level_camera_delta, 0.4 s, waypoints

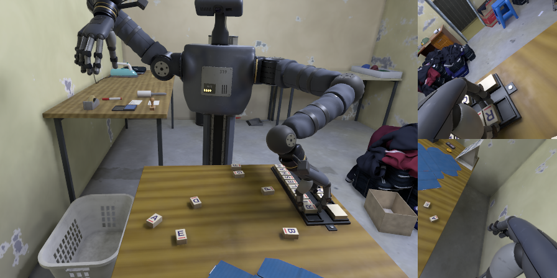R -284 98 750, 0 100 0, -14 0 -99, 96, tips 15 -12 123, 21 106 124, 4 106 125, -13 107 122, -28 104 102. L 295 437 604, 1 100 -1, -100 1 -10, 31, tips 15 -23 124, 23 -69 125, 6 -69 125, -10 -42 57, -22 -41 52. Base. Camera 465, 1 38 93, 100 -3 0

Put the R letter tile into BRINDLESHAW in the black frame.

R500500499500500500500 L499503500500500500498t500500500i500500500m500500500r500500500l500500500 B500500500
